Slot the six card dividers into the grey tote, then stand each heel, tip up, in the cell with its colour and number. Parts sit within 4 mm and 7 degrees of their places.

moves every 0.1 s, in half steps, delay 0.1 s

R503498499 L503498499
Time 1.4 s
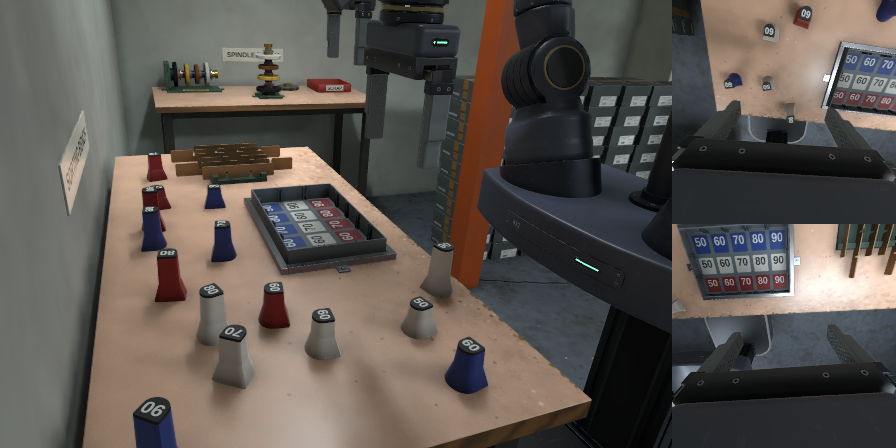C524 R512524481500600500462500592110e587444492 L525537383500600500462500593110e595450361

B500495500
B500482499
B501466499
B501455498
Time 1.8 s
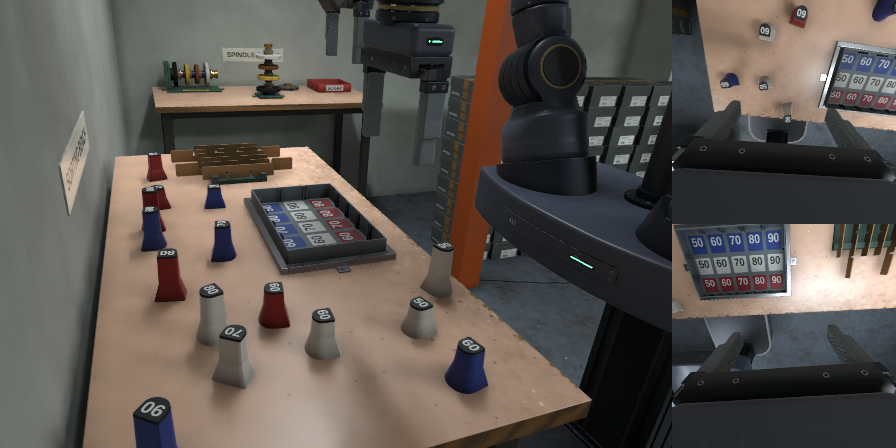C524 R510523484500600500462500593110e586444495 L523537387500600500462500593110e594450364

B501450498
B501455498
B501467499
B501484499
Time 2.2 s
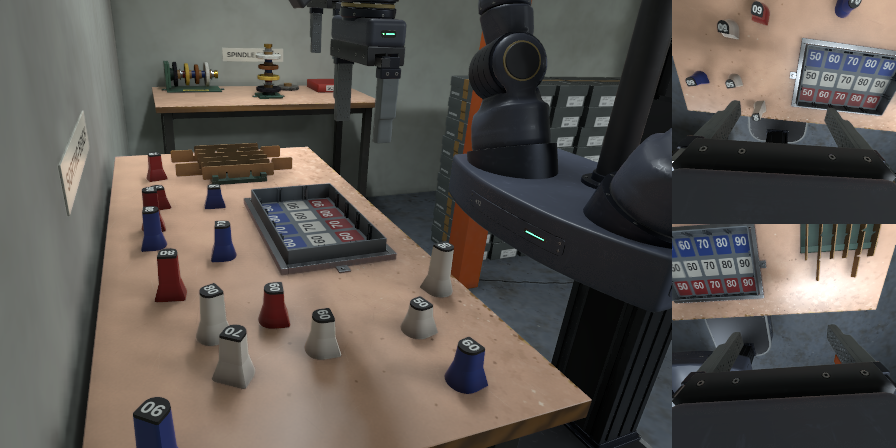C524 R502524505500600500463501593110e578444513 L515537407500600500463500593110e585450382

B503491499
B509483498
B516468496
B521457494
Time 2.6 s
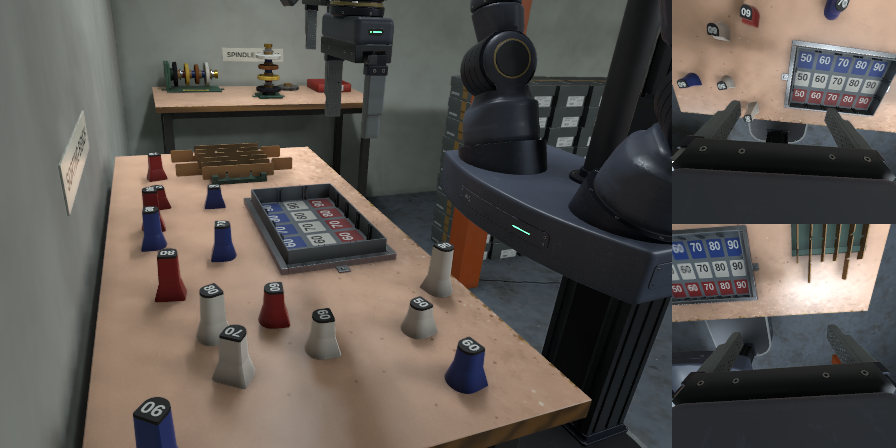C524 R499523509500600500463500593110e574444520 L511536411500600500463499593110e581450388

B522454494
B521457495
B517464495
B511477497
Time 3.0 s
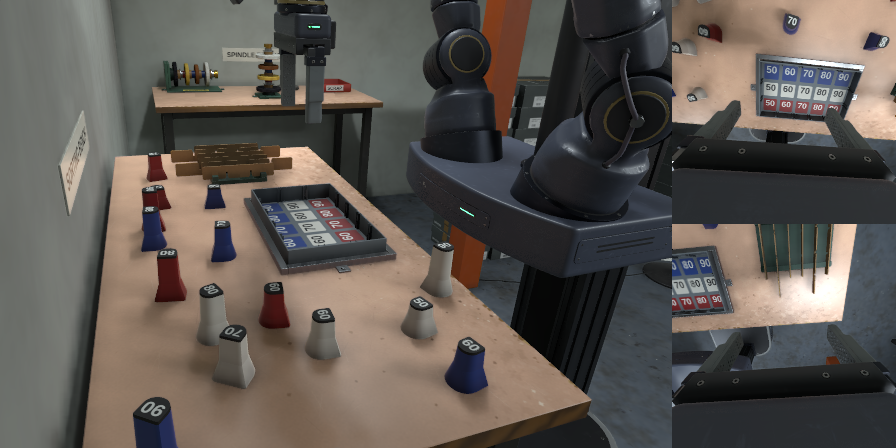C524 R483524527500600500465500594110e560444534 L493537429500600500465500594110e564450403

hold
hold
hold
hold
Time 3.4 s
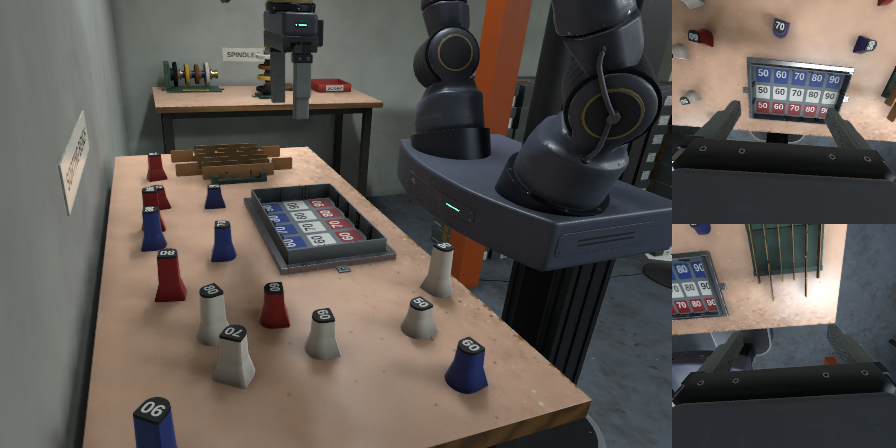C524 R481523529500600500465500594110e556444539 L491536431500600500465500594110e560449408

hold
hold
hold
R503502499500500500460 L507498492
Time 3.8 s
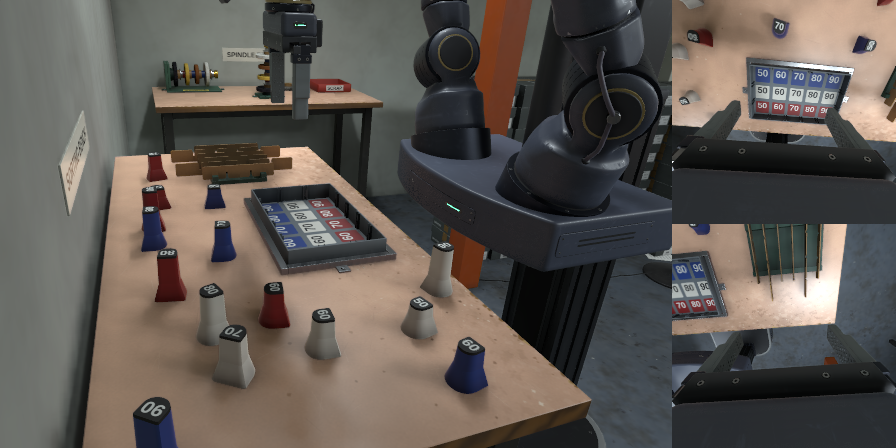C524 R480524530500600500465500594110e556444539 L490537432500600500465500594110e560450408

R501508496500500500460 L514498481
R498524493500500500460 L530500457
R495542490 L548500433
R490564484500500500460 L560498414
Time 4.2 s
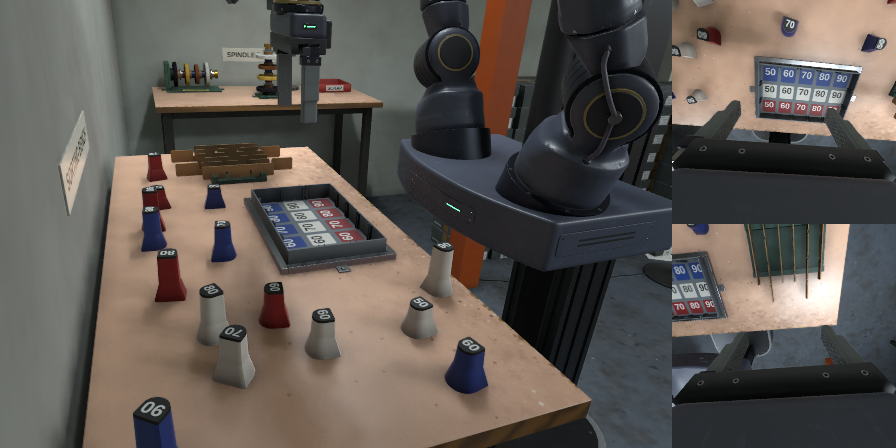C524 R480528529501600500465501594088e554444539 L495537426500600500465500594110e563448405

R485582481499500502460 L569498400
R481590475501500503460 L571498399
R479594473501500503460 L572498397
R478594470500500500460 L572500397
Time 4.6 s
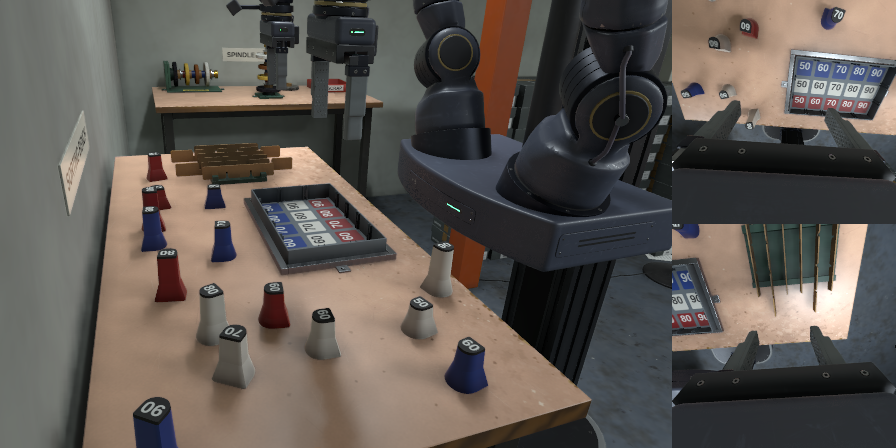C524 R476546524500600500465500594059e544446537 L509537405500600500465500594110e578445396

R478594470500500500470 L572500397
R479594474 L572498397
R482586478 L572498397
R488570484 L572498397
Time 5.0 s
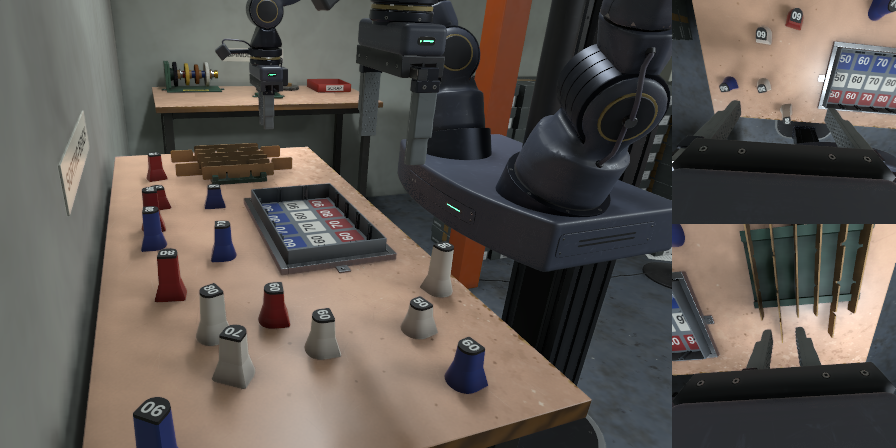C524 R471567519501600500465500594023e526452534 L525537383500600500466500594110e593444390

R493552489 L571498399
R495532494 L571498399
R497514497499500502500 L571500399
R500502500 L564500409
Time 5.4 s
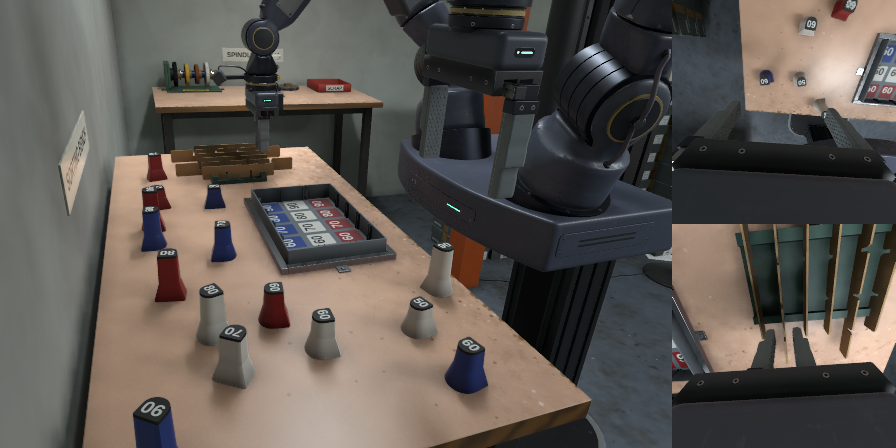C524 R469577516500600500465500594022e516457532 L540537361500600500465500594110e604444389

R502500501 L553498424
L534498450
L519498472
L507500492
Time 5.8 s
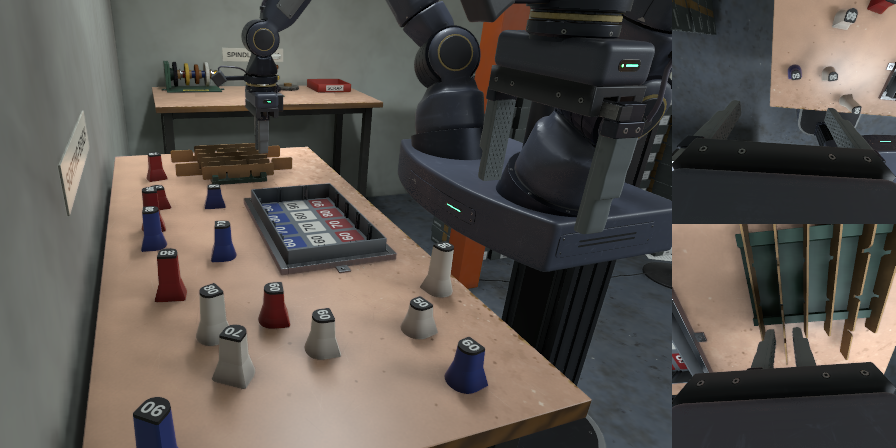C524 R469577516500600500465500594022e516457532 L550537347500600500465500594110e607444389

hold
hold
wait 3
R504498501 L501498503
hold
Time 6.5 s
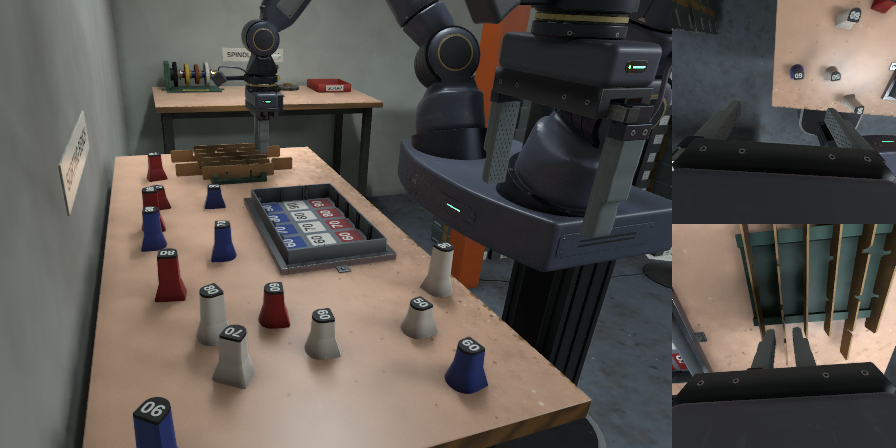C524 R469577516500600500465500594022e516457532 L550537346500600500465500594110e606444389

L504498501
hold
L502498501
hold
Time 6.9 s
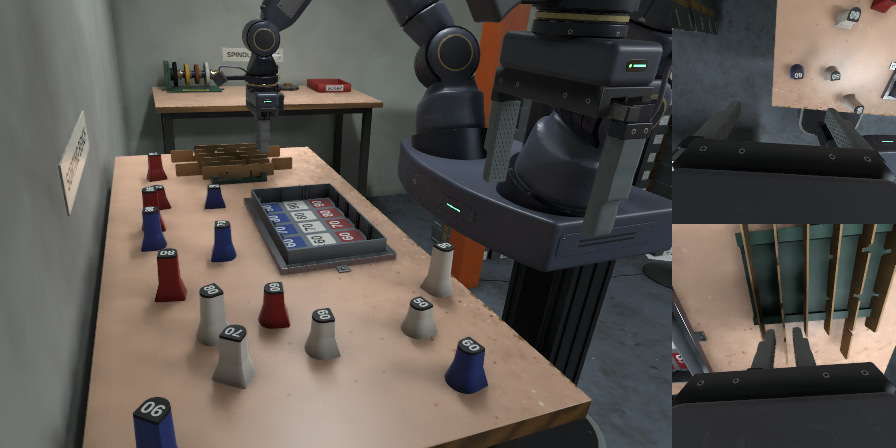C524 R469577516500600500465500594022e516457532 L550537346500600500465500594110e607444389

R500508500
R498518499
R498526499
R500528500
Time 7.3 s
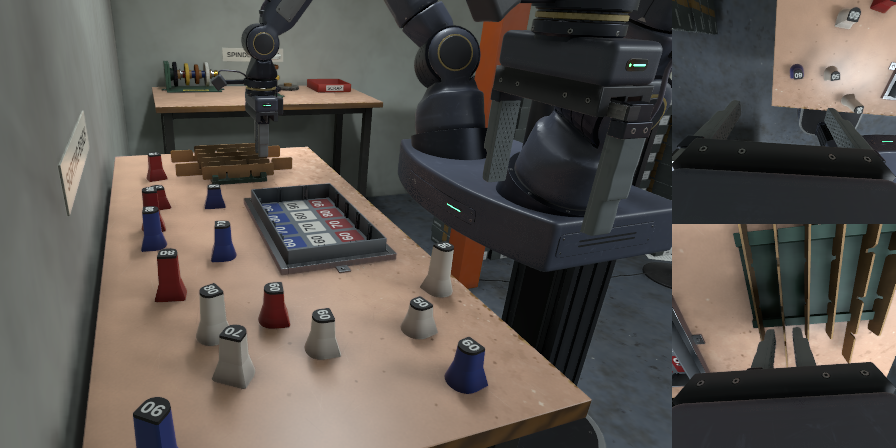C524 R469580516500600500465500594022e515458531 L550536346500600500465500594110e607444389

R502524501
R502514501500500500478
R502506501
hold
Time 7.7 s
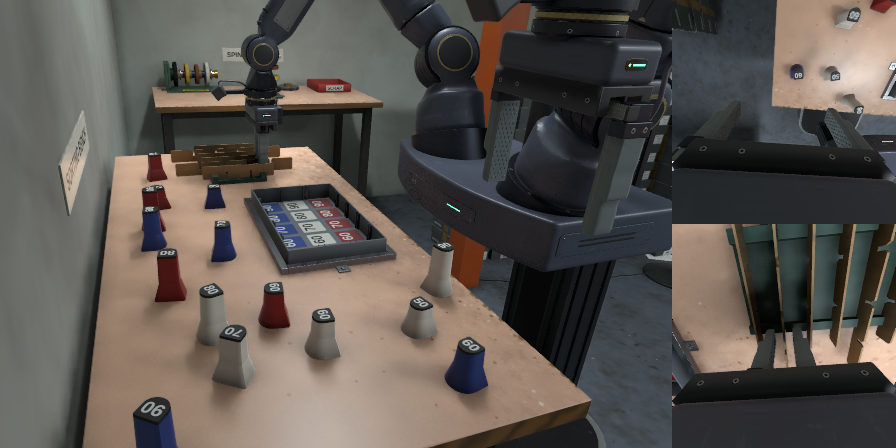C524 R469584516500600500465500594022e511461531 L550536346500600500465500594110e607444389

hold
hold
hold
hold
R502490501
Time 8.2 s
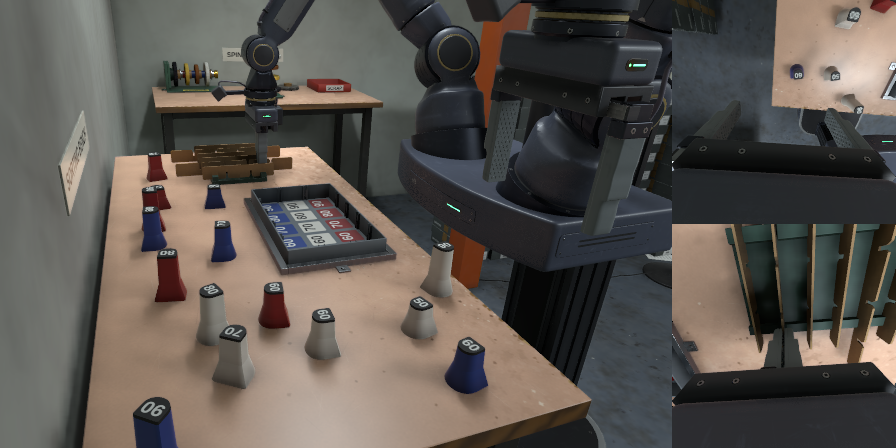C524 R469584516500600500465500594001e511461531 L550536346500600500465500594110e607444389

R502478501
R503464499500498500500
R504454495500496500500
R508464482500486500500
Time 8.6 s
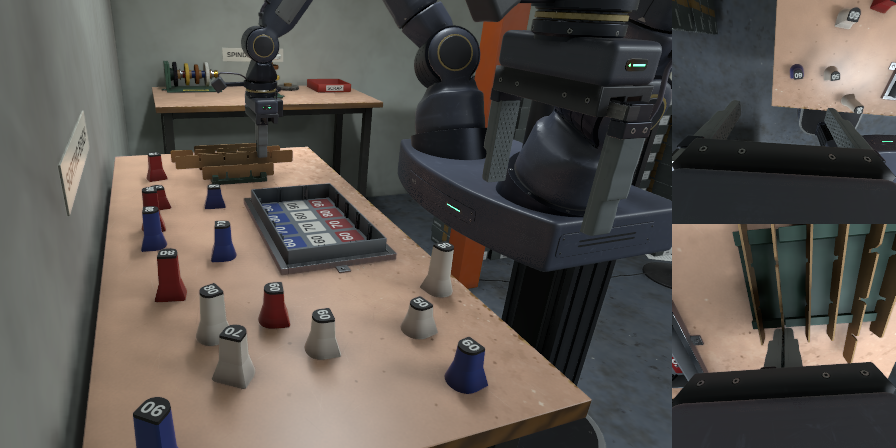C524 R469577516500600500464500593001e515457531 L550536346500600500465500594110e607444389

R514480462500472500500
R522492436500452500500
R531498415500434500500
R535500402500424500500
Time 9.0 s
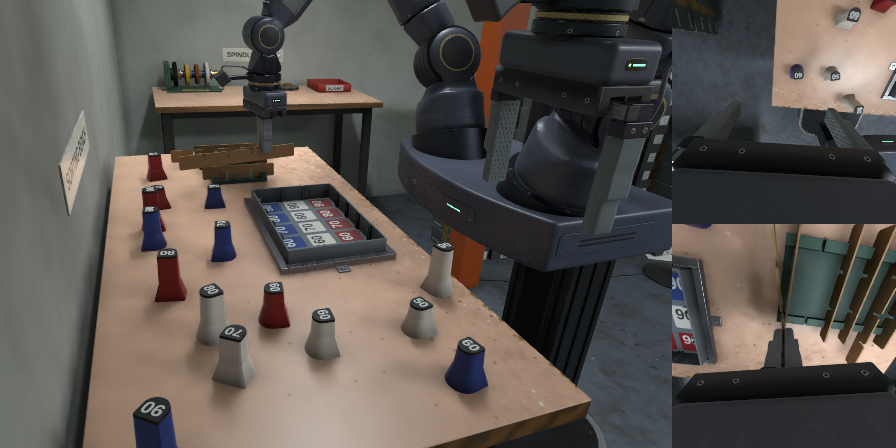C524 R473575505500600500440500580001e517456530 L550536346500600500465500594110e607444389

R539498397500422500500
R539498395500420500500
R536498398498420499500
R537500396498420499500
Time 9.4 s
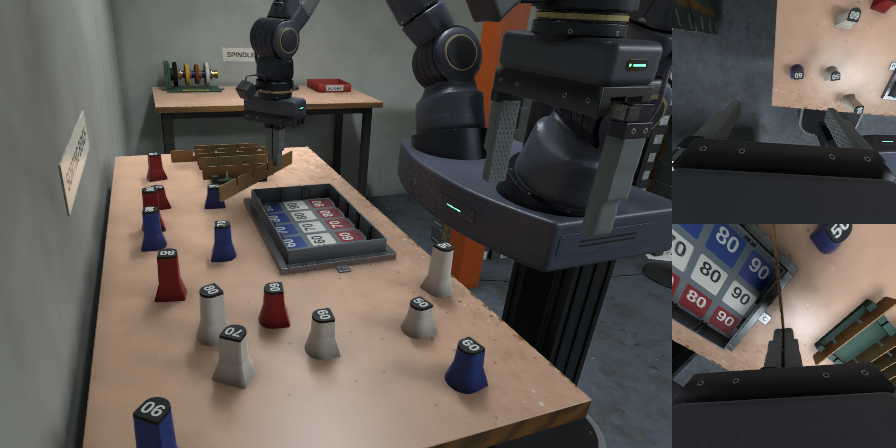C524 R481575483500600501406500533001e514456523 L550536346500600500465500594110e607444389

R536500398500422500500
R532502410500432500500
R527506427498444499500
R518506455498464499500
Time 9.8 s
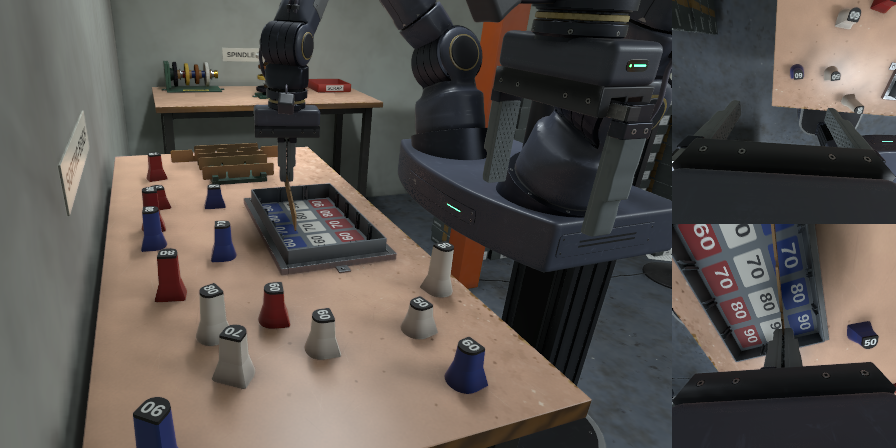C524 R488575463500600501402500479001e509459513 L550537346500600500465500594110e607444389

R510504476497480501500
hold
R503500499
hold
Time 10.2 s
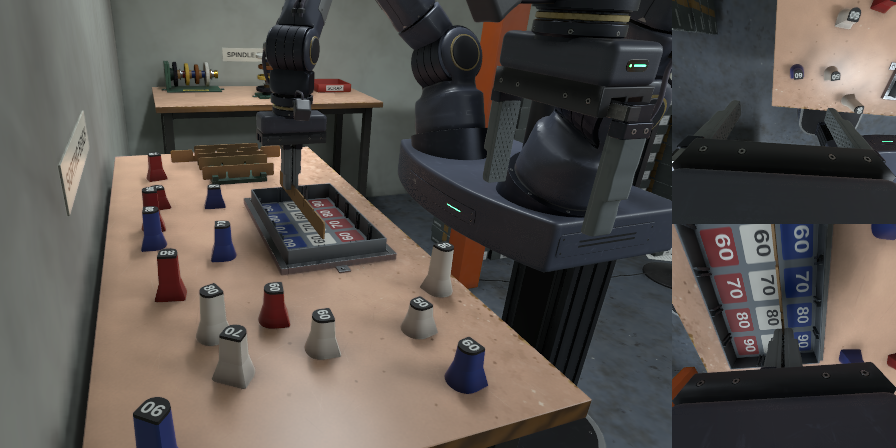C524 R490576457500600499406499466001e507461510 L550536346500600500465500594110e607444389

R501498503500500500500
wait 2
R500504500
R498508499502500501500
R498514499
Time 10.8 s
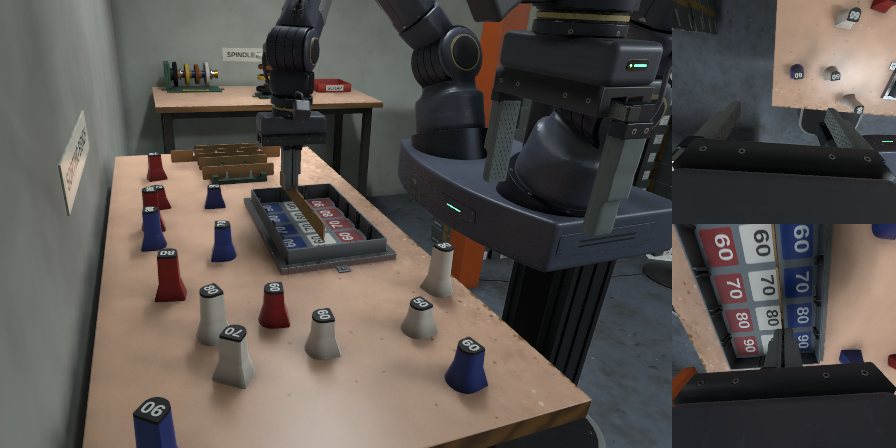C524 R490577458500600500406500466001e507461509 L550537346500600500465500594110e607444389

R500518500
R502522501
R501528503
R501528503
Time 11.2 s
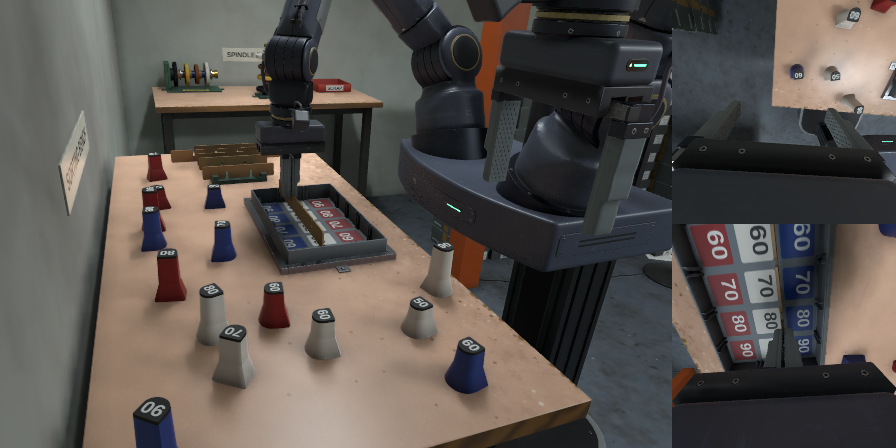C524 R490581457500600500406500465002e505463507 L550536346500600500465500594110e607444389

R499524502
R502516501
R501510503
R501506503
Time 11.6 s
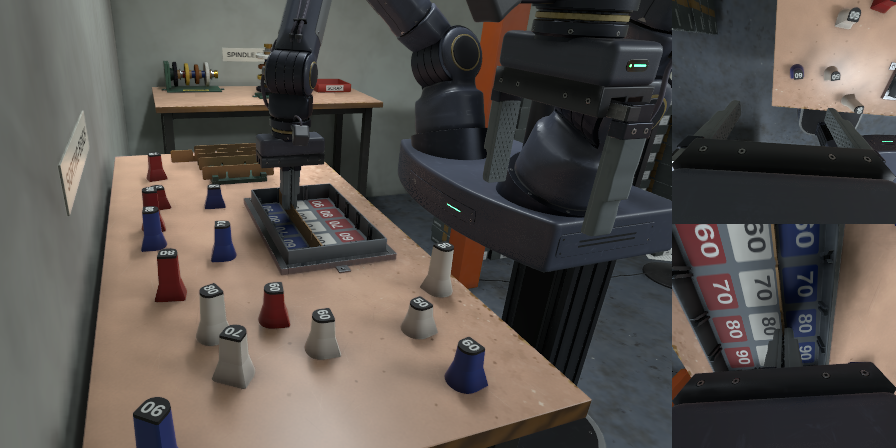C524 R489586457499600501406500465001e503466504 L550536346500600500465500594110e607444389

hold
hold
R501506503498500499521
hold
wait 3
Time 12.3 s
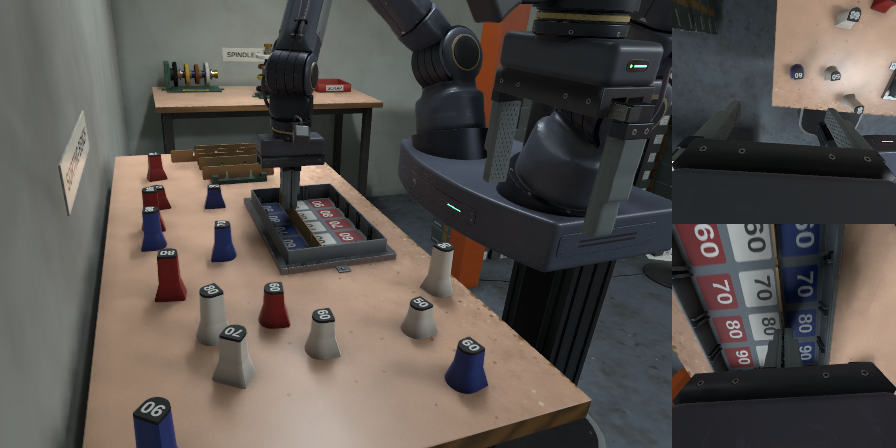C524 R489586457499600501406500465004e503466504 L550537346500600500465500594110e607444389

hold
R502492501
R500484500
R499472502
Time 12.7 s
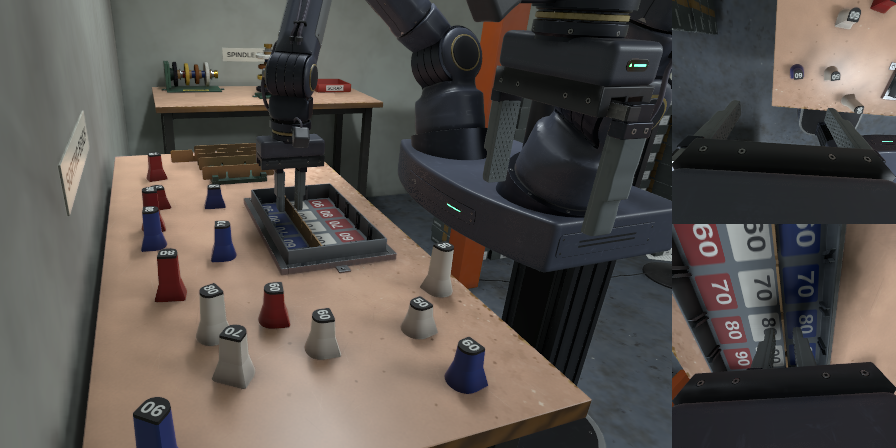C524 R489586457500600500406500465022e503466505 L550536346500600500465500594110e607445389

R501458503500502500500
R497460516500508500500
R489476536500520500500
R480492565500534500500
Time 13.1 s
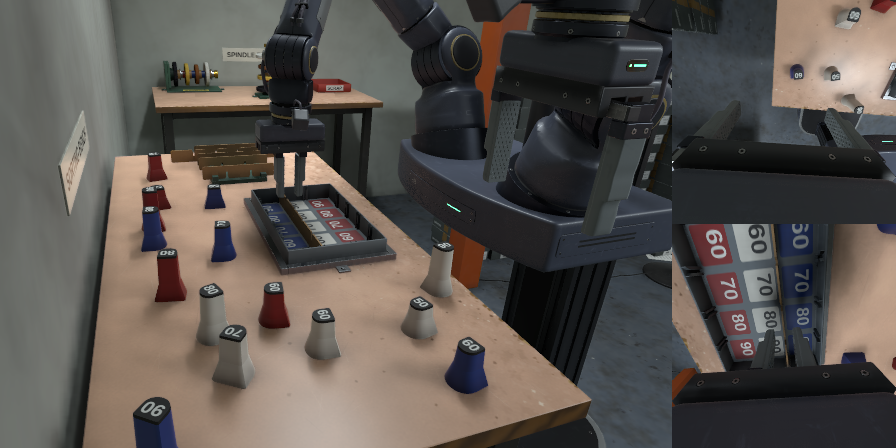C524 R489579458499600500405500468022e506462508 L550536346500600500465500594110e607444389

R471496594500550500500e514490557
R463496612500560500500e518490564
R461498620500564500500
R461498618500564500500
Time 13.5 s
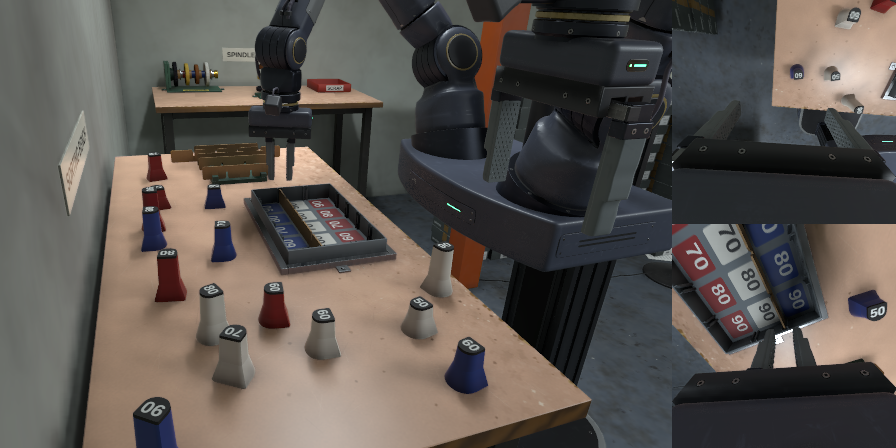C524 R483578477500600500400500502022e510459520 L550536346500600500465500594110e607444389

R461498618500564500500
R460498622500566500500
R461498620500564500500
R461498618500564500500
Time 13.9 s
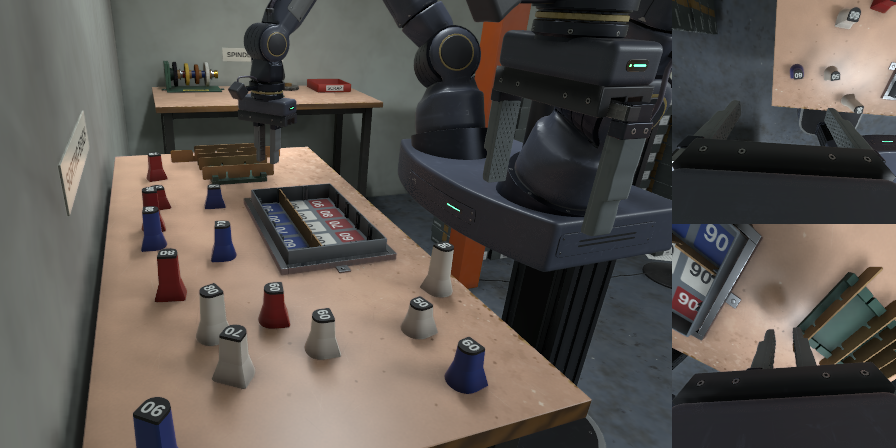C524 R473578503500600500413500549022e514458531 L550536346500600500465500594110e607444389

R461498618502564501500
R463498612502560501500
R466498602502554501500
R476498578500542500500
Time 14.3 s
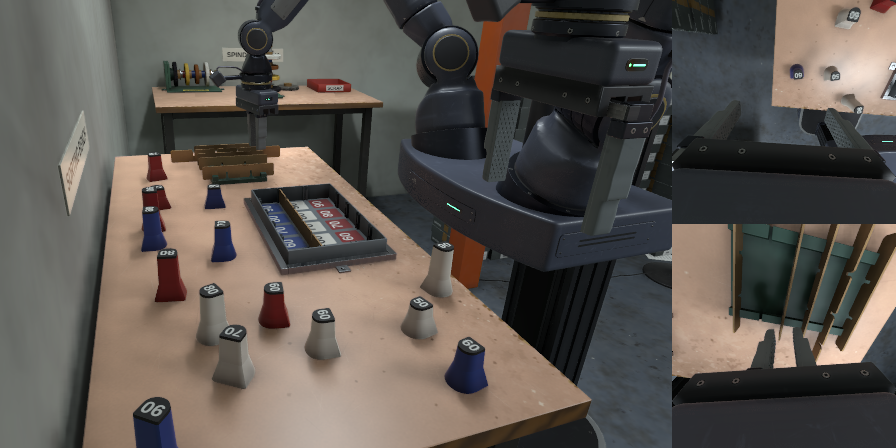C524 R464578528500600500445500583022e515460538 L550536346500600500465500594110e607444389

R486498544499524502500
R496498520501512503500
R498498506502504501500
hold
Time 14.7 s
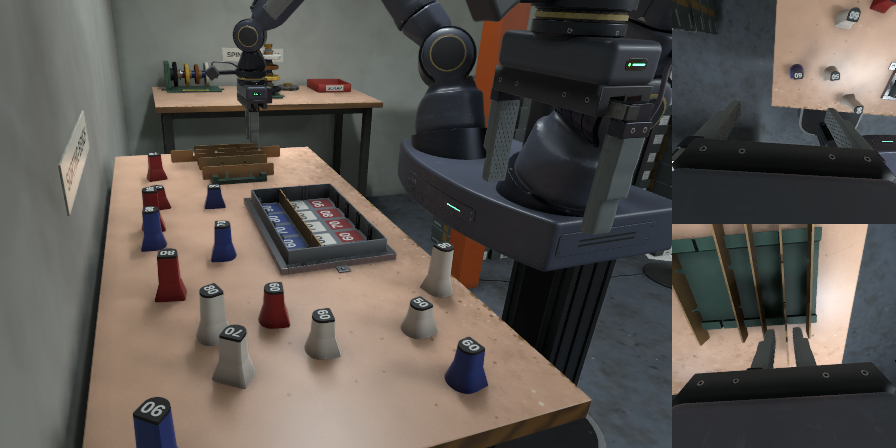C524 R461577539500600500465500594022e514462540 L550536346500600500465500594110e607444389

R502498501
hold
R500504500
R498514499
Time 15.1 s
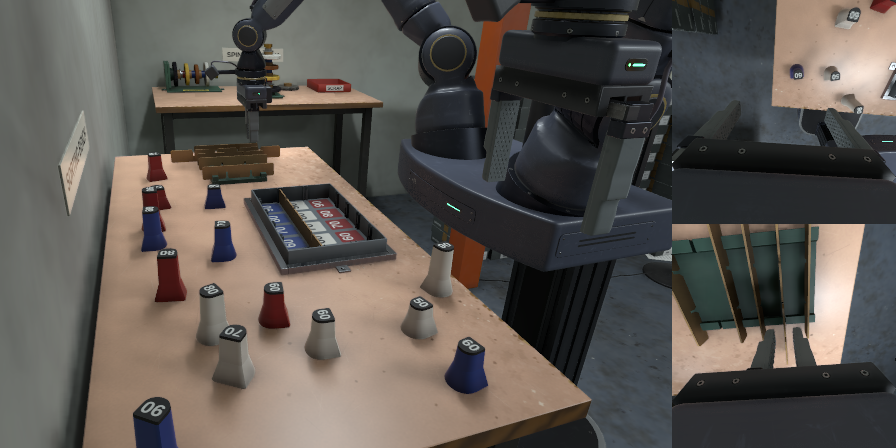C524 R461577539500600501465500594022e514461540 L550536346500600500465500594110e607444389

R498522499500502500500
R498526499
R500526500
R502520501
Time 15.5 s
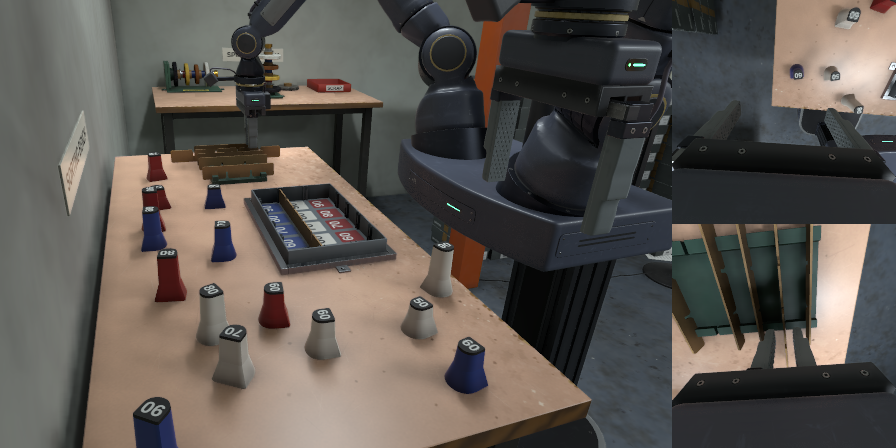C524 R460582539500600500466500594022e511464540 L550536346500600500465500594110e607444389

R502510501499500502478
hold
hold
hold
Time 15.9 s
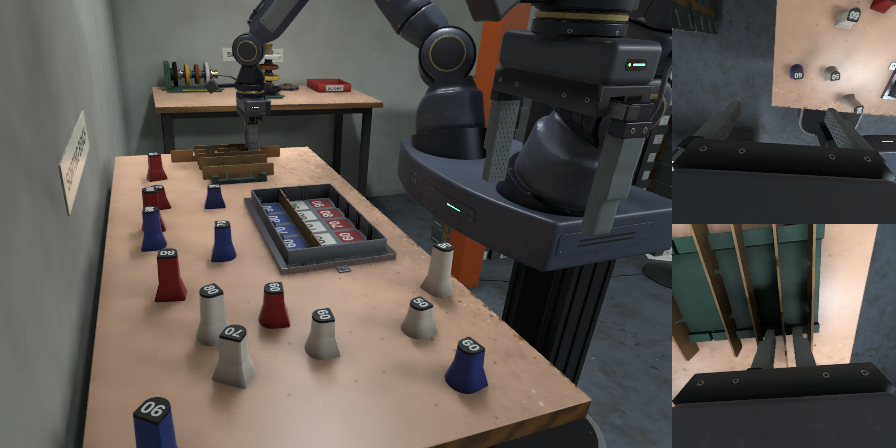C524 R460585539500600500466500594016e510465540 L550536346500600500465500594110e607444389

hold
hold
R502494501
R502484501
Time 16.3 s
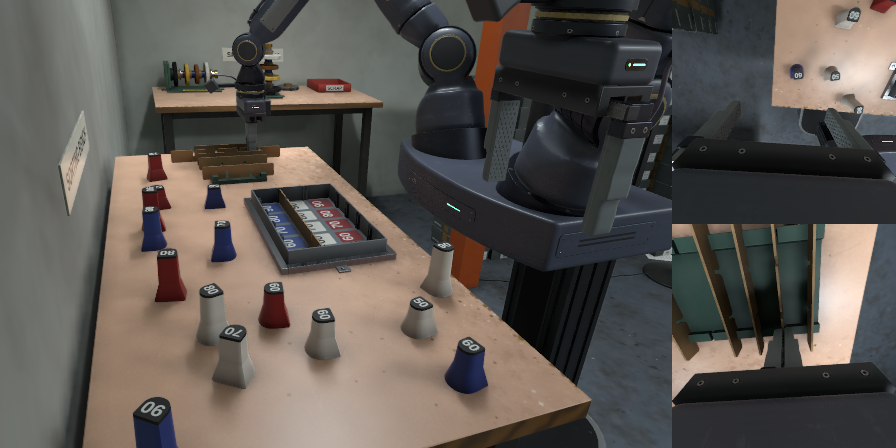C524 R460585539500600500466500594001e510465540 L550536346500600500465500594110e607444389

R503470499
R503456499
R508458488500492500500
R519472466500480500500
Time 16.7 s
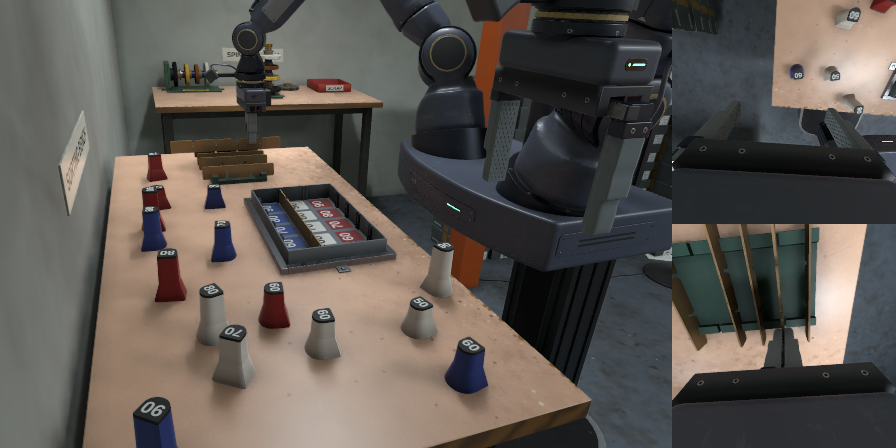C524 R460578539499600500465500594001e513462540 L550536346500600500465500594110e607444389

R532488439500464500500
R546494412500450500500
R556498396500440500500
R562498387500436500500
